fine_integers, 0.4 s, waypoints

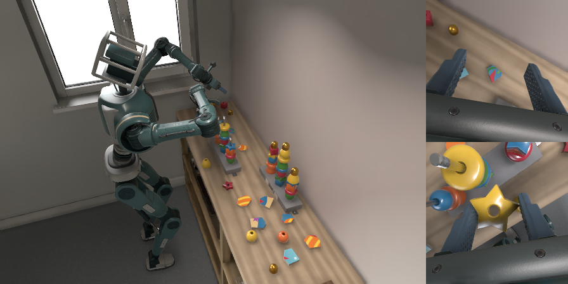R 431 -75 250, 31 -13 -94, -37 -93 0, 51. L 553 150 320, 67 20 -72, 29 -96 0, 72. Base. Camera 59 -1300 1166, 22 75 -63, 95 -31 -3
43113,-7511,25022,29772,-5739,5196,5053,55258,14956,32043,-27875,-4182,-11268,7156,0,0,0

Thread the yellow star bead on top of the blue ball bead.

45043,1539,25539,30206,-4329,5276,4106,57296,21982,30530,-26435,-7217,-10682,7156,0,-1,0
